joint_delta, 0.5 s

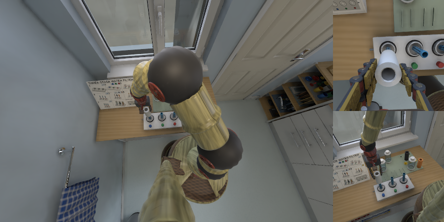R joints -56 20 22 108 0 30 40, 309 422 261, 0 0 -100, 29 -96 0, 46. Torso joints 398. Camera 29 208 1062, 35 7 -93, 20 -98 0

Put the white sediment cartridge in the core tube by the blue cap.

R500547526480500446500491
